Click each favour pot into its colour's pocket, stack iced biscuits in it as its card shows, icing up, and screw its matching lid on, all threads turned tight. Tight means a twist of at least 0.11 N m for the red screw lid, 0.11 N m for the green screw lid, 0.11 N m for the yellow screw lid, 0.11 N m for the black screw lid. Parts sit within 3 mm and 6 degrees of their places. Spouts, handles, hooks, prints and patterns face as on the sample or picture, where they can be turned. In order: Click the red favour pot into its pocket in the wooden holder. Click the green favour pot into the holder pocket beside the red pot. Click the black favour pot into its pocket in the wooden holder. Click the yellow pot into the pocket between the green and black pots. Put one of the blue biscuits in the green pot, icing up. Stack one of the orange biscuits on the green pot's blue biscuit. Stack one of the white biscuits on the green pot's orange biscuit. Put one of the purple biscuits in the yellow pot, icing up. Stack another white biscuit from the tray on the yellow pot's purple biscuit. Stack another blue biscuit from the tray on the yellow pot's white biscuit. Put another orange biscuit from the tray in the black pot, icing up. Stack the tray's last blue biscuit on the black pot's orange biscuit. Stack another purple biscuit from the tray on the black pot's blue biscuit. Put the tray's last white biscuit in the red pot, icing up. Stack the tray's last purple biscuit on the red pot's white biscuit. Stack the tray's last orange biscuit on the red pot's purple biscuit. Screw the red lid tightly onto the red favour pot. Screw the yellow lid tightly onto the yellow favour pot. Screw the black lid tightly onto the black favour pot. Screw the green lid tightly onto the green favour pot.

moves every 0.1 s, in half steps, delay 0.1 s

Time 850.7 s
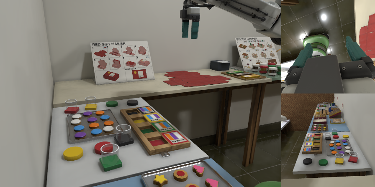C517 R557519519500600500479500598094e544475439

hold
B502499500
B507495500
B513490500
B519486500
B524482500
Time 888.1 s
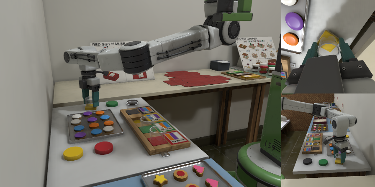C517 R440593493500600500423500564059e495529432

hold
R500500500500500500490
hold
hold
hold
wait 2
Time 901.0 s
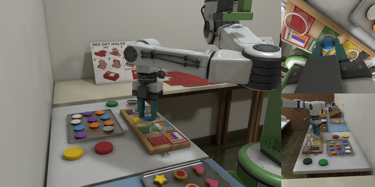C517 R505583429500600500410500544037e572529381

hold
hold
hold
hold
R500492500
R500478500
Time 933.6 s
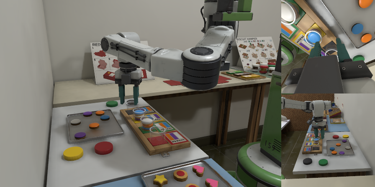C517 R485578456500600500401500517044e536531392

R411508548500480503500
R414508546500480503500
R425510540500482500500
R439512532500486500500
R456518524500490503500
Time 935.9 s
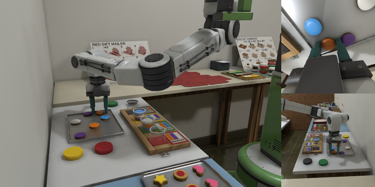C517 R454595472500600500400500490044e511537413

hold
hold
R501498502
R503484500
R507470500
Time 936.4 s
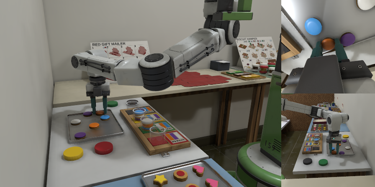C517 R454595472500600500400500490036e511537413

R523462497501502502500e508480481
R546460497500508500500e516478472
R569454495500512500500
R585452495500514500500
R589452494500516500500
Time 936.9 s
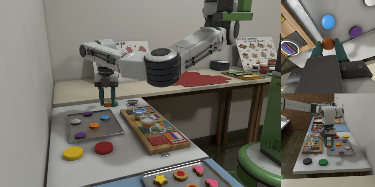C517 R466584471499600500400499496036e515533407

R585454495499516498500e532478466
R572464495500512497500e526464468
R558476496500510497500e521460471
R546494497500508500500e518478481
R536510498500506500500e517500489
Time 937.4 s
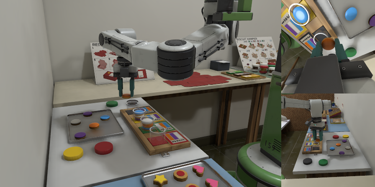C517 R485574470500600500400500508036e523526398

R524524499502506499500e517514492
R513530500502506499500
R507530500499506498500
R504524499
R501514502500502500500
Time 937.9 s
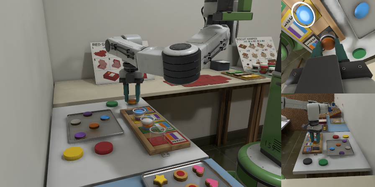C517 R490581470500600500401500514036e527529396

R500504500
hold
hold
R500498500500500500507
hold
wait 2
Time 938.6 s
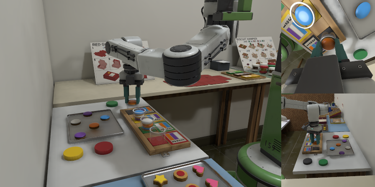C517 R490582470500600500401500514036e527530396

hold
hold
R500498500
R498486501
R497474500
R486476495500502500500
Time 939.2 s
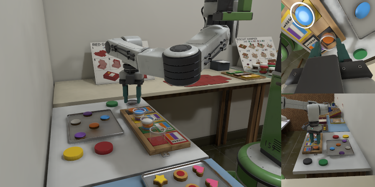C517 R490581470500600500401500514043e527529396

R470484488500506500500
R448496482500512500500
R433506476500516500500e486484505
R426510473500518500500
R426512473500520500500
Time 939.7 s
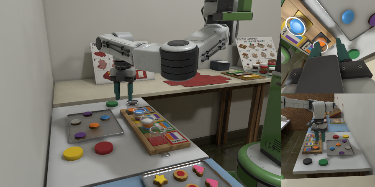C517 R480578466500600500402500522043e524526397

R437514478498518501500
R451516482498514501500
R463522488501510502500
R473526491501510502500
R484528495498510501500
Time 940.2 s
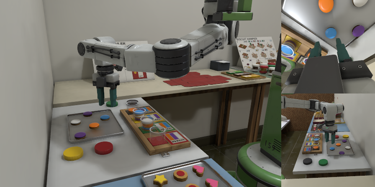C517 R464583461500600500407500536043e520526400

R490526497498508501500
R496516498
hold
hold
hold
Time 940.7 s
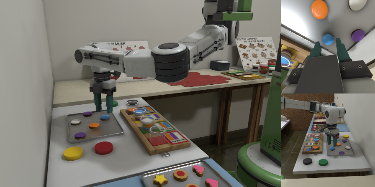C517 R462588460500600500409500541043e520529401

R501516502e500500500
R501530502
R501532502
R503526500
R502516499
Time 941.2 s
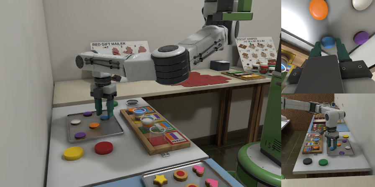C517 R462594460500600500409500541043e520530402

hold
hold
hold
R500498500500500500492
hold
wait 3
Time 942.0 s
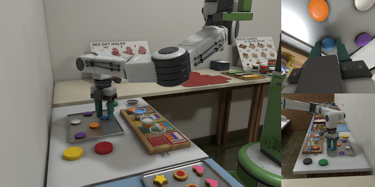C517 R462595460500600500409500541043e521532402

hold
R500490500
R500474500
R504460502
R511456504
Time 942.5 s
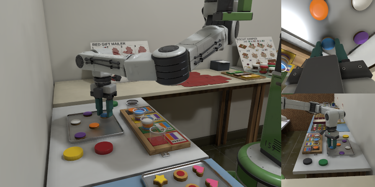C517 R462591460500600500409500541037e520531401

R522456509498496501500
R533460513496490501500e503474490
R550464519496486501500
R569464528494480502500
R576466530492478503500
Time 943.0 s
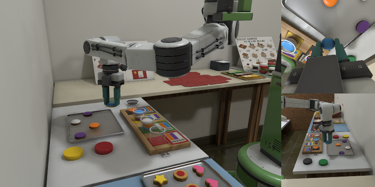C517 R471581463499600497406500533037e521525399

R571470526493480500500e497486500
R559480520494482499500e496488501
R546494517497486500500e497498502
R535510513499488498500
R526524510500490500500
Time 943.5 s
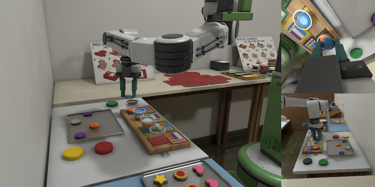C517 R487576469498600492401500517037e521523399

R516528508500492500500
R508526504500492500500
R503520500
hold
hold
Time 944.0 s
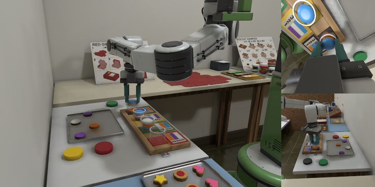C517 R490582471499600492401500511037e522528399

hold
R500498500500500500507
hold
R500500500
hold
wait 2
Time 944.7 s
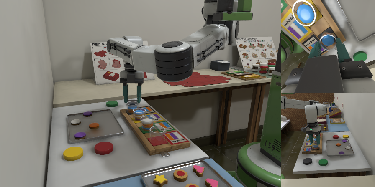C517 R490582470499600492401500511044e522528399

R498492501
R497478500
R487474500500498500500
R467482500502494499500
R442496500504488499500e484494512
R419508499506480501500e477500520
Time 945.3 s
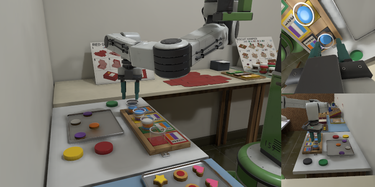C517 R487578470499600492400500509044e520526400

R406514499506476501500e471506528
R400516498506476501500e469508529
R398516498507474502500e469508532
R396516499507474502500e465506537
R402516500504476502500
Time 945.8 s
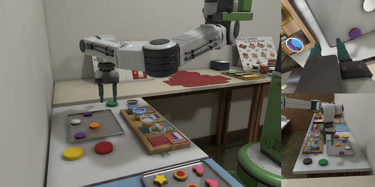C517 R462581470501600497401500488044e513527407

R416518499502480503500
R438522498501484502500
R460524498501488502500
R480520500501492502500
hold
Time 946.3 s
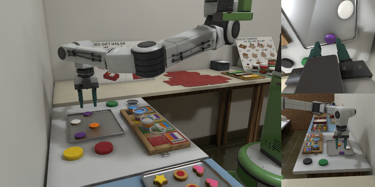C517 R443587469501600500404501471044e505529416

hold
R500500500498500501500
R500500500
hold
hold
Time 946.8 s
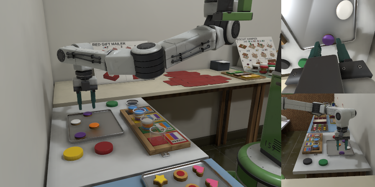C517 R442588469500600500405500469044e505530417

R500514500
R500530500
R500534500
R500526500
R500514500
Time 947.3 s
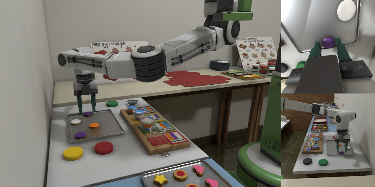C517 R442593469500600500405500469044e506532417

hold
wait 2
R500500500500500500491
Re499492498
hold
R502498499
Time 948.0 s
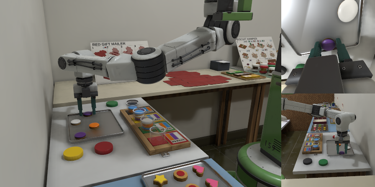C517 R441595469500600500405500469044e506533417

hold
hold
R501490502
R503472500
R513462500500504500500
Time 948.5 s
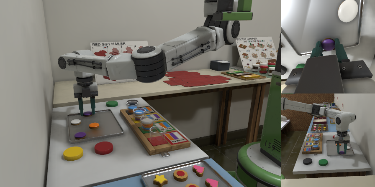C517 R442594469500600500405500469037e506532417

R530462500500508500500
R556464500500516500500
R580466499500528500500e536488455
R598470500500536500500e544486449
R607470501500538497500e545492453
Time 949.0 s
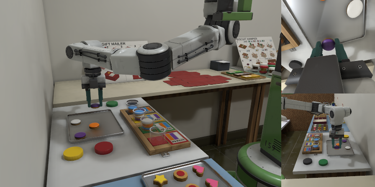C517 R453585469499600500402499481037e511529410

R608470500500538497500e546490455
R606470499500538497500
R594476501499534498500
R574486501500526500500
R556500500502520499500
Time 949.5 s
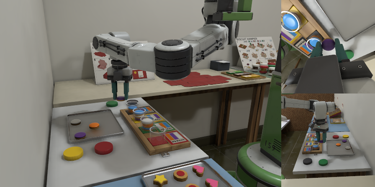C517 R480577470499600500401499515037e522526399

R541516501500516497500
R526524500499514498500e511508494
R513526500499512498500e508506494
R504520499
R501510502502502499500
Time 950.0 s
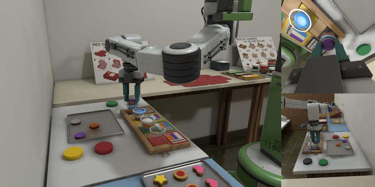C517 R490581469500600500405500530037e527528396

hold
R500498500
hold
R500498500498500501507
hold
hold
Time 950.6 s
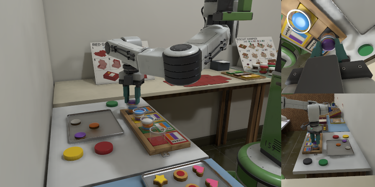C517 R490582470500600500405500531037e527529396

hold
hold
hold
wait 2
R499484498
R492472496500502500500
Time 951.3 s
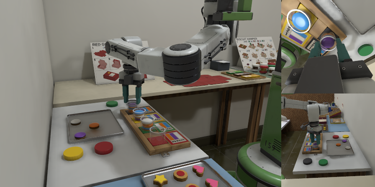C517 R490582470500600500405500531044e527529396

R469478489500508500500
R444494480500516500500
R420506471500524500500e485486507
R405512465500532500500e479486511
R398516463500534500500e473492518
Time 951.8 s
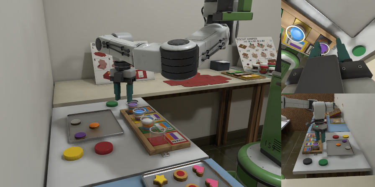C517 R479579465500600500409500541044e524526397

R395516462500536500500e468496524
R394518461500536500500e464492528
R395518462500534503500e460496533
R398516463500534503500e460496536
R406516466500532503500e459496539
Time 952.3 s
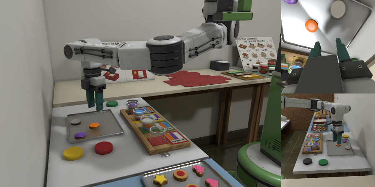C517 R451584455501600500427500568044e515524404

R429520474498524501500e468502534
R457520483498516501500e478504524
R480512493
hold
R500498500500502500500
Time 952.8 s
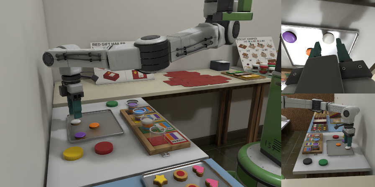C517 R435588449501600500441500581044e508524411

hold
R500500500
R500502500
R500516500
R500528500
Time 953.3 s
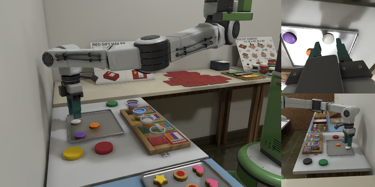C517 R435588449501600500442500581044e508524411

R498532501
R500526503
R501516502
hold
hold
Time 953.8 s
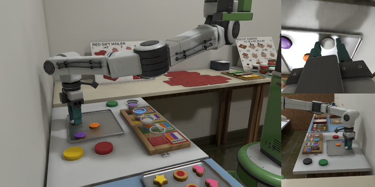C517 R435595449501600500442500581044e508528413

hold
R500498500500500500491
hold
hold
hold
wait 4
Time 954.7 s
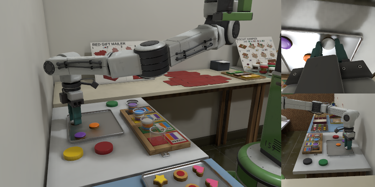C517 R435595449501600500442500581037e508528413

R502492499
R503478498
R517468489500498503500
R540470479500496503500
R563478467500492500500e551488445
R579482459500490497500e566492439
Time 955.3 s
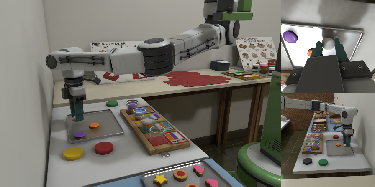C517 R439590447499600500440500580037e512526408

R590482453502490499500e577492436
R592484452500490500500
R592484452500490500500
R592484452500490497500
R592484452500490497500
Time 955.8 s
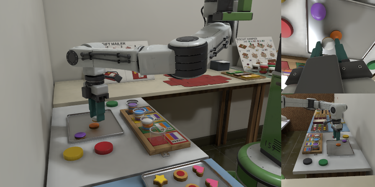C517 R462585435499600500433499575037e532524392

R592484452502490499500e594490461
R592482452502490499500
R592482452499490498500
R592484452499488498500
R592484452502488499500
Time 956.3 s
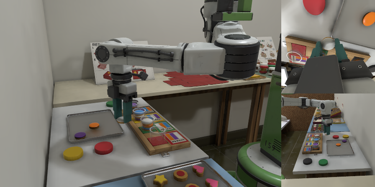C517 R486581422500600500427500568037e558522382

R587486453502490499500
R581488458500492500500
R569498465499492498500
R550512474499494498500
R529520485502496499500
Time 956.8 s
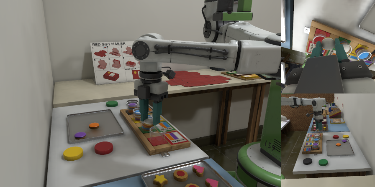C517 R509578411499600500421500561037e585522380

R514522492
R505518496499498498500
hold
hold
hold
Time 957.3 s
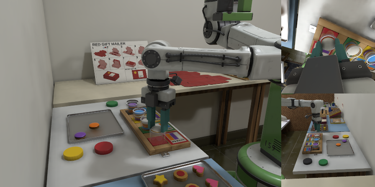C517 R513583408500600500419500559037e590525381

R500500500501500502507
hold
R501498502500500500500
hold
hold
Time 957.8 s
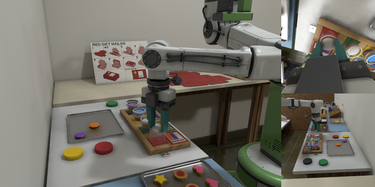C517 R513582408500600500419500559038e591525381

R500500500
R497492500
R496476501
R482472503500498500500
R462484509500494500500
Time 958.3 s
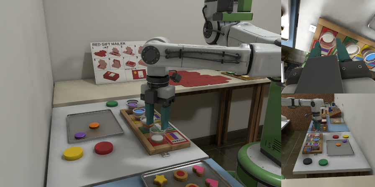C517 R512579408500600500419500559044e590523381

R435500514500490500500
R415510520500488500500
R401516523500486500500
R396516522498484501500e393508512
R394516523498484501500e397504517
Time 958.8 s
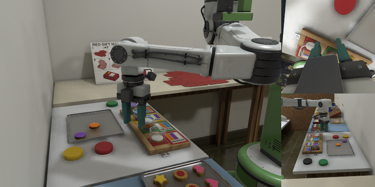C517 R491581413501600500413500550044e570525380

R396516525501484502500e396506525
R396518522501484502500e404508529
R396518522498484501500e406506535
R399518523498484501500e409504540
R400516521498484501500
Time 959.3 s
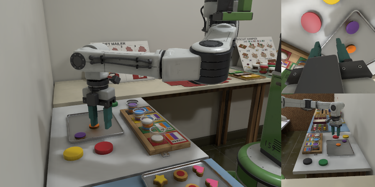C517 R463585419501600500407501537044e542526387

R417512516500486503500
R440508514500490503500
R466504506
R486502501
R497500500
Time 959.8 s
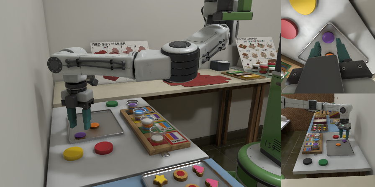C517 R447588423500600500404500528044e526527397

hold
hold
R500514500
R501530502
R501534502
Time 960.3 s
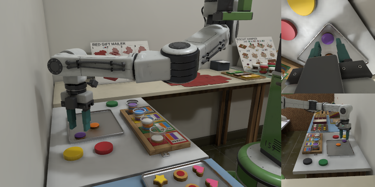C517 R447590423500600500404500528044e525528397

R500526500
R500514500
hold
R501500502500498500500
Re499492498
